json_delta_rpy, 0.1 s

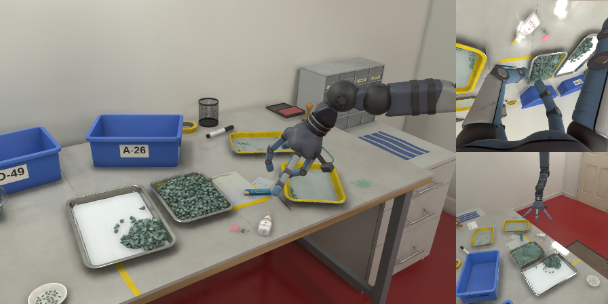R 234 198 904, 40 34 -85, 59 62 52, 19, tips 0 -18 147, 115 0 129, 0 17 147, -115 0 129. Base. Camera -487 839 1427, 74 -50 -44, -55 -83 2

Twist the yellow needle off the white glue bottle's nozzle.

{"base": {"forward": 0.3, "left": -5.1, "turn_left": 0.0}}
